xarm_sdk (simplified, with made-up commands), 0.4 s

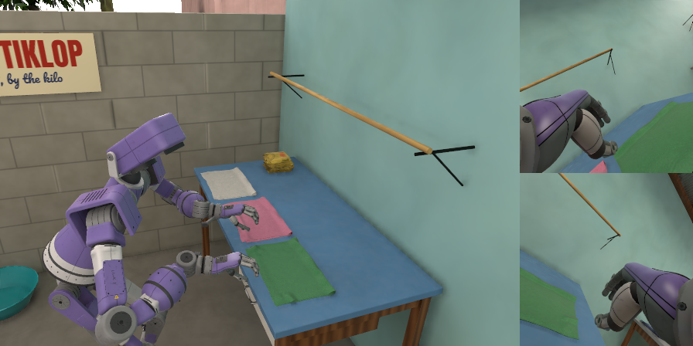R 522 -162 931, 73 3 -68, 68 3 73, 36, tips 15 21 124, 21 72 126, 4 72 125, -13 73 122. L 526 151 932, 73 -4 -68, -68 4 -73, 35, tips 15 -22 124, 21 -72 125, 4 -72 125, -13 -73 122. Base. Camera 518 -1230 1804, 2 91 -42, 100 -1 3
right.set_servo_cartesian([522.3, -162.0, 930.8, 133.1, 0.3, 92.4])
right.set_gripper_position(318)
right.move_thumb(14.9, 21.4, 124.4)
right.move_index(21.0, 72.2, 125.7)
right.move_middle(4.1, 72.5, 125.3)
right.move_ring(-12.8, 72.8, 121.8)
left.set_servo_cartesian([525.6, 150.7, 932.0, -133.1, -0.1, -93.3])
left.set_gripper_position(314)
left.move_thumb(14.5, -21.8, 124.0)
left.move_index(21.0, -72.2, 125.0)
left.move_middle(3.8, -72.4, 124.9)
left.move_ring(-12.6, -73.3, 121.7)
base.move(0.0, 0.0, 0.0)

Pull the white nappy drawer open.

right.set_servo_cartesian([522.8, -162.3, 930.5, 133.2, 0.3, 92.3])
right.set_gripper_position(317)
right.move_thumb(15.0, 20.7, 124.5)
right.move_index(21.0, 71.5, 125.6)
right.move_middle(4.1, 72.2, 125.3)
right.move_ring(-12.8, 72.9, 121.7)
left.set_servo_cartesian([525.9, 150.3, 931.9, -133.1, -0.1, -93.4])
left.set_gripper_position(313)
left.move_thumb(14.7, -22.0, 124.1)
left.move_middle(3.8, -71.6, 124.9)
left.move_ring(-12.5, -73.6, 121.6)
base.move(3.6, 69.1, -7.2)
